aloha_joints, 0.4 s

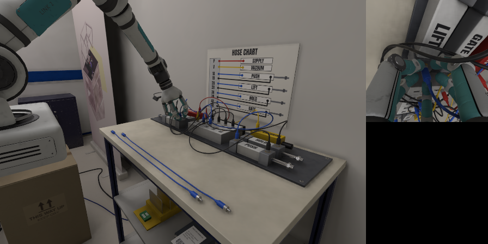R joints -22 40 94 -33 37 81, 680 169 69, 34 -21 -92, 76 -51 40, 27, tips 0 -20 146, 22 -7 147, 13 18 146, -13 18 147, -21 -7 147. Torso joints 720. Base. Camera 130 -552 324, 59 75 -30, 79 -62 -1
[-0.391, 0.700, 1.632, -0.573, 0.641, 1.410, 0.17, 0.000, -0.020, 0.146, 0.022, -0.007, 0.147, 0.013, 0.018, 0.146, -0.013, 0.018, 0.147, -0.021, -0.007, 0.147, 0.720, 0.000, 0.000, 0.000]

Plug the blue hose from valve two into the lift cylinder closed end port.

[-0.390, 0.626, 1.637, -0.525, 0.697, 1.341, 0.19, 0.000, -0.025, 0.148, 0.020, -0.007, 0.147, 0.013, 0.018, 0.146, -0.013, 0.018, 0.146, -0.021, -0.007, 0.146, 0.720, 0.000, 0.000, 0.000]
